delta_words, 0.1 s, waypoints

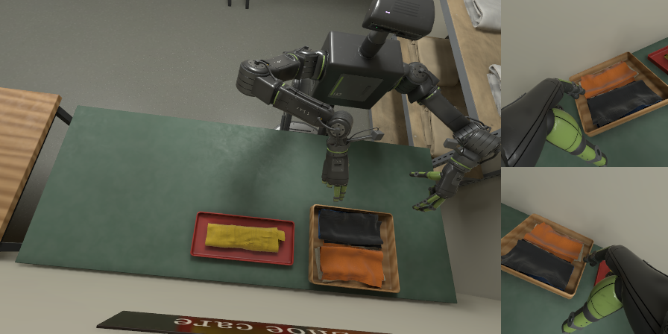R 357 749 224, 31 95 -2, -11 1 -99, 96, tips 15 -12 123, 24 104 125, 7 106 126, -10 40 66, -21 39 60. L 629 751 198, -32 95 2, 10 1 99, 96, tips 15 12 123, 24 -105 124, 7 -106 125, -10 -40 66, -21 -39 60. Base. Camera 1005, 8 94 33, 100 -8 0

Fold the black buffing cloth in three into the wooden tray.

R left 6 up 3 away 17 tipnear 1 tipright 2t500501500i500502500m500500500r500500500l500500500 L right 5 up 4 away 17 tipleft 2t500500500i500500500m500500500r500500500l500500500 B500501500
